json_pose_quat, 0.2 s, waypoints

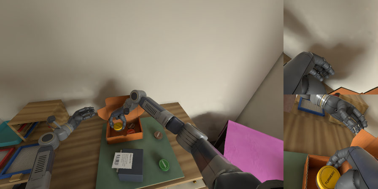R 583 38 112, -19 9 -98, 42 91 0, 48, tips 16 15 124, 24 78 125, 7 78 125, -10 43 56, -22 41 51. L 671 183 173, 30 -95 -2, -95 -31 7, 40, tips 15 -19 124, 21 -74 125, 4 -74 125, -12 -75 122, -27 -77 109. Base. Camera 122 -16 644, 81 -16 -56, -19 -98 0
{"right": {"position": [0.583, 0.038, 0.112], "rotation": [0.103, -0.216, -0.971, -0.023], "gripper": 0.048, "thumb": [0.016, 0.015, 0.124], "index": [0.024, 0.078, 0.125], "middle": [0.007, 0.078, 0.125], "ring": [-0.010, 0.043, 0.056], "little": [-0.022, 0.041, 0.051]}, "left": {"position": [0.671, 0.183, 0.173], "rotation": [0.431, 0.592, -0.402, 0.550], "gripper": 0.040, "thumb": [0.015, -0.019, 0.124], "index": [0.021, -0.074, 0.125], "middle": [0.004, -0.074, 0.125], "ring": [-0.012, -0.075, 0.122], "little": [-0.027, -0.077, 0.109]}, "base": [0.000, 0.000, 0.000]}

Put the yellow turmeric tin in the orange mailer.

{"right": {"position": [0.582, 0.038, 0.083], "rotation": [0.103, -0.216, -0.971, -0.022], "gripper": 0.034, "thumb": [0.017, 0.030, 0.122], "index": [0.024, 0.070, 0.124], "middle": [0.006, 0.071, 0.123], "ring": [-0.011, 0.042, 0.056], "little": [-0.021, 0.041, 0.051]}, "left": {"position": [0.670, 0.149, 0.174], "rotation": [0.456, 0.572, -0.424, 0.534], "gripper": 0.039, "thumb": [0.015, -0.020, 0.124], "little": [-0.027, -0.076, 0.109]}}
